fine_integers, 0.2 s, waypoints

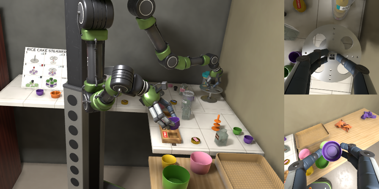R 473 -323 1245, 76 2 -65, 2 -100 0, 41, tips 0 -29 145, 12 29 146, -12 29 146. L 468 734 1012, -14 22 -97, 88 47 -3, 17, tips 0 18 145, 12 -16 146, -12 -15 146. Base. Camera 674 -1130 1708, -34 85 -41, 91 40 8
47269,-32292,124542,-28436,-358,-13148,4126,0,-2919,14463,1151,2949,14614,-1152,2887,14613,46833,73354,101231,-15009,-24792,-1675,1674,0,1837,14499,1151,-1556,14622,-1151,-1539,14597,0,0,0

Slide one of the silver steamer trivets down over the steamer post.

47266,-32310,124539,-28444,-360,-13139,2627,0,-2027,14265,1151,2164,14460,-1152,2035,14430,46752,73301,100703,-15012,-24795,-1678,227,0,588,14064,1152,-339,14158,-1152,-386,14132,-18,6,0
